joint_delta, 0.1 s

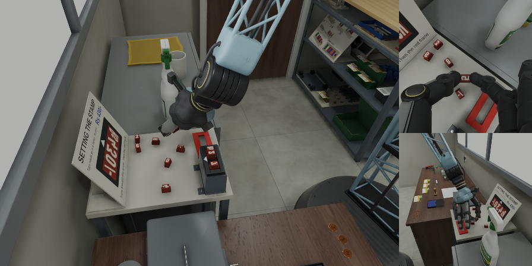R joints 24 53 13 102 -90 40 -137, 752 -315 83, 19 -58 -79, -94 -34 2, 13, tips 0 -20 176, 30 102 174, 0 17 178, -30 100 175. Torso joints 603. Camera 931 253 598, -30 -67 -68, -91 41 -1

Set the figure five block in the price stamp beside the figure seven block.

R488505515459615571486487t500507498i500506496m500488496r500500500
